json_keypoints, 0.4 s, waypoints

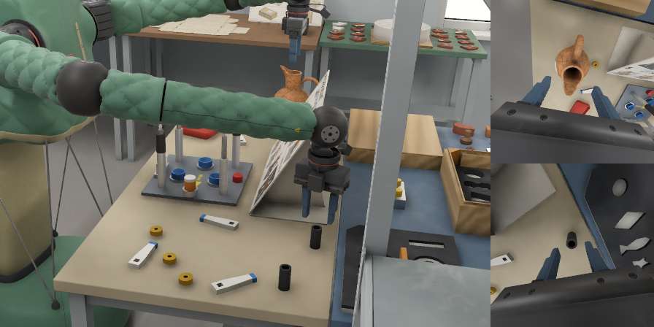R 1007 -405 84, 0 0 -100, 99 -16 0, 48. L 780 264 256, 0 -1 -100, 8 -100 0, 78. Camera 1192 -1592 752, -26 87 -42, 95 30 3
{"right": {"points": [1007.1, -405.2, 204.0, 973.6, -399.6, 84.0, 1040.6, -410.7, 84.0]}, "left": {"points": [780.7, 264.1, 375.9, 784.3, 214.7, 256.2, 776.2, 312.4, 255.7]}}

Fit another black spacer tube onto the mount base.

{"right": {"points": [1006.3, -404.3, 156.8, 973.0, -398.7, 36.7, 1040.0, -409.6, 36.8]}, "left": {"points": [781.5, 264.1, 375.3, 785.0, 214.7, 255.5, 776.9, 312.4, 255.1]}}
